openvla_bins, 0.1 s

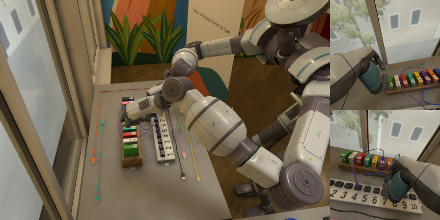R -48 11 1272, -7 96 28, -100 -6 -3, 0, tips 24 45 134, 28 67 136, 9 56 78. L -111 49 981, -17 53 83, 95 -15 29, 6, tips 24 -39 133, 26 -78 135, 9 -54 93. Base. Camera 880, 0 -79 -61

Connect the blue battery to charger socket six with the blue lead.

129 132 126 128 128 128 0 128 128 128 128 128 128 128 128 128 128 128 128 128 128 128 14 128 128 128 128 128 128 128 128 128 128 128 128
